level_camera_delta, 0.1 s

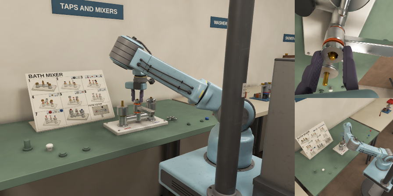R -33 254 1132, 0 100 0, 89 0 -45, 34. Base. Camera 397, 0 21 98, 100 -1 0

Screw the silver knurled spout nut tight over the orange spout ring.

R500501501500499500510 B500500500
